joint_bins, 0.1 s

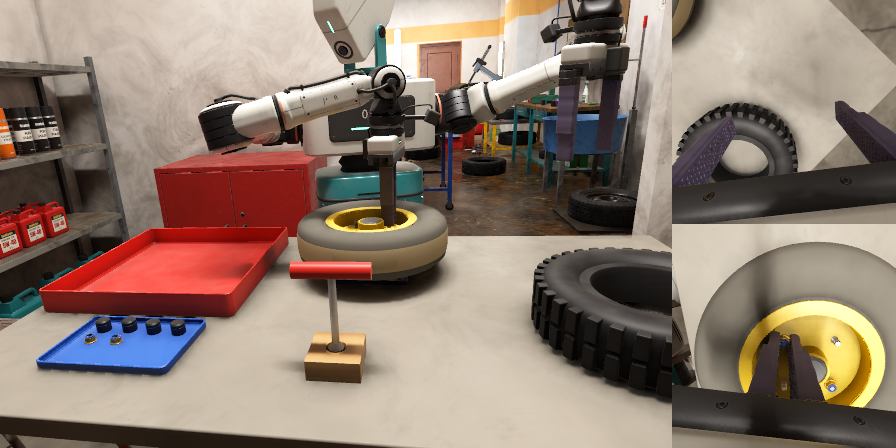R joints 93 15 -78 108 97 -101 -153, 351 -6 948, 0 0 -100, 92 -38 0, 12. L joints 123 52 -98 87 -71 108 -111, 463 316 1078, 0 1 -100, -53 85 0, 128. Torso joints 303. Base. Camera 1179 -169 1197, -95 6 -29, 8 99 -6

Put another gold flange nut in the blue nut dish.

128 128 129 127 129 127 121 16 128 128 128 128 128 128 128 255 128 128 128 128
